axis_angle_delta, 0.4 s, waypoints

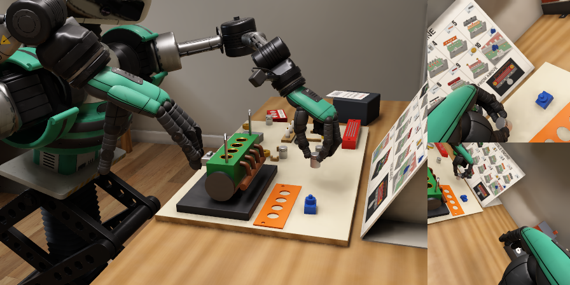R 459 -398 1028, 0 1 -100, 87 50 1, 96, tips 15 -12 123, 21 106 124, 4 106 125, -13 107 122, -28 104 102. L 613 8 898, 0 0 -100, -98 18 0, 13, tips 15 -32 124, 24 -59 125, 6 -61 125, -10 -40 59, -21 -40 54. Base. Camera 759 -907 1256, -35 87 -34, 93 36 -6

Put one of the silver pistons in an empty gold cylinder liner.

right position: 0.0 0.0 0.0; thumb: 0.0 0.0 0.0
left position: -7.2 -4.3 4.1; rotation: 0.50 0.43 0.75 0.7; gripper: 0.0; thumb: 0.1 -1.3 -0.4; index: -0.1 0.8 -0.3; middle: 0.0 0.7 -0.2; ring: -0.1 -0.2 -0.3; little: 0.0 -0.1 -0.1
base: 0.0 0.0 0.0
